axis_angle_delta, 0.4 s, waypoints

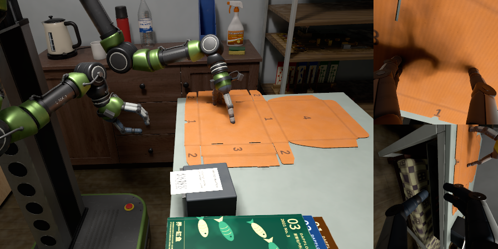R 306 -42 28, 78 8 -62, 61 6 79, 30, tips 0 -24 145, 12 23 146, -12 23 146. L 601 72 16, 11 5 -99, 27 -96 -1, 126, tips 0 76 145, 12 -74 147, -12 -75 146. Base. Camera 488 -889 526, -3 86 -51, 100 1 -4

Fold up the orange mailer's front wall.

right position: 0.1 -0.1 -1.0; gripper: 3.0; thumb: 0.0 -0.1 0.0; index: 0.0 0.0 0.0; middle: 0.0 0.0 0.0
left position: -7.5 0.1 -0.8; rotation: 0.07 1.00 -0.04 4.5; gripper: 11.8; thumb: 0.0 -0.9 0.4; middle: 0.0 0.6 0.3
base: 0.0 0.0 0.0
